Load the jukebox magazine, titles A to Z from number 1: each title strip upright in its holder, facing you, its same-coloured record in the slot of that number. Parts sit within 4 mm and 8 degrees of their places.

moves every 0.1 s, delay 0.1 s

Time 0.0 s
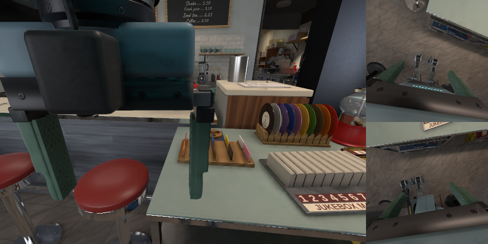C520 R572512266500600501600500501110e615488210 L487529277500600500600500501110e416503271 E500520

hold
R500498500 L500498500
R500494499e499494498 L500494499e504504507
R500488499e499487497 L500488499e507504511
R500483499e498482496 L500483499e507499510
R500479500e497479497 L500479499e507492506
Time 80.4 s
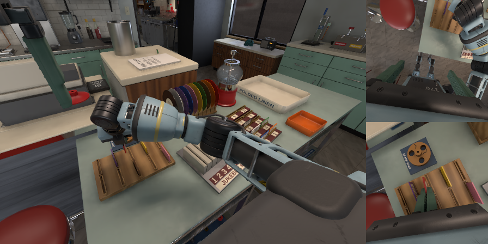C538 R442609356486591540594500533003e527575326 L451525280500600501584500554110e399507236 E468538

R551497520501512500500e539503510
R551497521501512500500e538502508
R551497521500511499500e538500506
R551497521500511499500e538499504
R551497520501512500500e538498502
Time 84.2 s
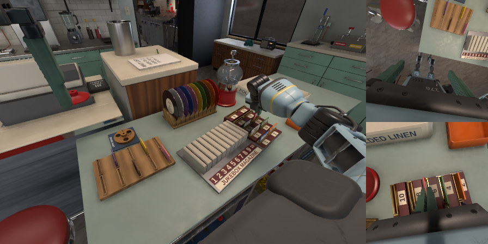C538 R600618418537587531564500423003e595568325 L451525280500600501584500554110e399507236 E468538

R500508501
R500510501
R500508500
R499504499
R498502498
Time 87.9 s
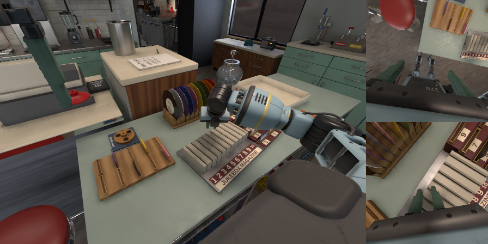C538 R529614384502591541600500496022e595573323 L451525280500600501584500554110e399507236 E468538

R451501476500483500500
R451501475500483500500
R451501475500483500500
R451501475500483500500e472505507
R452501476499484501500
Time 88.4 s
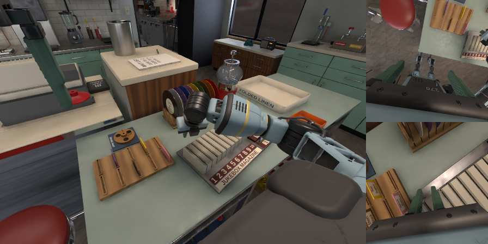C538 R502615370489591540596499528022e581578327 L451525280500600501584500554110e399507236 E468538

R456504478499485501500
R464509481500487500500
R477511488500492500500
R489511494500496500500
R496508498
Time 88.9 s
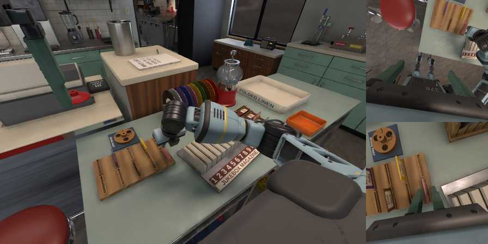C538 R482618360480591535586500551022e568582329 L451526280500600501584500554110e399507236 E468538

hold
hold
R501500500
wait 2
R500500500
hold
R500501500
R500505500
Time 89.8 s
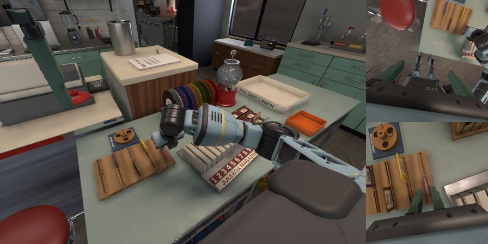C538 R481620359479591535585500552022e567583328 L451525280500600501584500554110e399507236 E468538

R499509500
R499514500
R499518500
R499517500
R500512500
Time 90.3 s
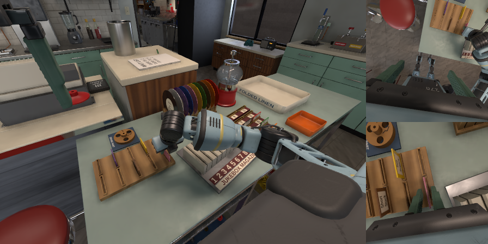C538 R480627359479591535585499552022e567585327 L451526280500600501584500554110e399507236 E468538

R500505500
hold
hold
R500500500500500500478
hold
hold
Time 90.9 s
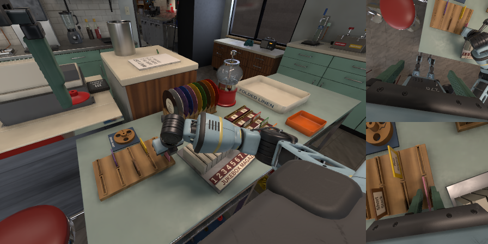C538 R480629359479591535585500552020e567586326 L451525280500600501584500554110e399507236 E468538

hold
hold
hold
R500493500
R500483500
R503470502500501500500e501485507
